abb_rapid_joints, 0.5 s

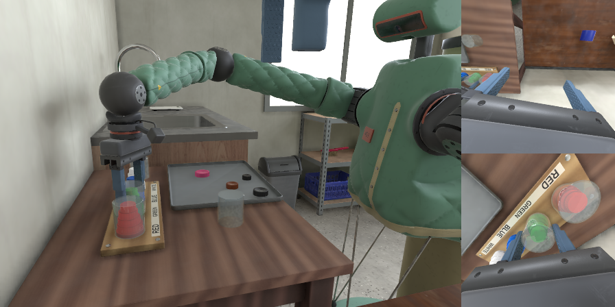R joints 107 8 -106 82 -71 79 -89, 798 176 68, 0 0 -100, 34 94 0, 56. L joints 135 78 -102 112 112 -116 38, 559 522 334, 0 0 -100, 0 100 0, 110. Torso joints 468. Camera 622 776 301, -7 -97 -24, -100 6 1
T_ROB_R: MoveAbsJ [107.1,7.8,-106.3,82.4,-71.4,78.8,-89.4], vmax, fine, tool0;
T_ROB_R: g_MoveTo 56.4;
T_ROB_L: MoveAbsJ [135.0,78.0,-101.6,112.2,111.7,-116.0,38.3], vmax, fine, tool0;
T_ROB_L: g_MoveTo 110.0;
Set_torso [468.1];

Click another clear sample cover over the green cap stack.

T_ROB_R: MoveAbsJ [107.1,7.7,-107.2,82.6,-71.3,77.9,-89.4], vmax, fine, tool0;
T_ROB_R: g_MoveTo 42.5;
